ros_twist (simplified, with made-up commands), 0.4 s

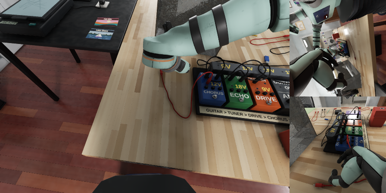R 555 -125 121, 71 5 -70, -27 -91 -33, 12, tips 14 22 91, 15 56 92, 5 37 63. L 436 368 273, 74 -38 -56, 44 90 -2, 11, tips 14 -23 91, 14 -56 92, 5 -36 62. Base. Head -1 44. Camera 192 0 473, 54 -2 -84, -2 -100 1

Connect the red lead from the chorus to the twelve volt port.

right_twist: {linear: {x: 0.012, y: 0.060, z: -0.083}, angular: {x: -0.64, y: 0.09, z: 0.55}}
right_gripper: {position: 0.012}
right_thumb: {thumb_x: 0.000, thumb_y: 0.000, thumb_z: 0.000}
right_index: {index_x: 0.000, index_y: 0.000, index_z: 0.000}
right_middle: {middle_x: 0.000, middle_y: 0.000, middle_z: 0.000}
left_twist: {linear: {x: 0.000, y: 0.010, z: -0.001}, angular: {x: 0.02, y: -0.03, z: 0.03}}
left_gripper: {position: 0.011}
left_thumb: {thumb_x: 0.000, thumb_y: 0.000, thumb_z: 0.000}
left_index: {index_x: 0.000, index_y: 0.000, index_z: 0.000}
left_middle: {middle_x: 0.000, middle_y: 0.000, middle_z: 0.000}
cmd_vel: {linear: {x: 0.000, y: 0.000}, angular: {z: 0.000}}
head: {pan: 0.00, tilt: 0.00}
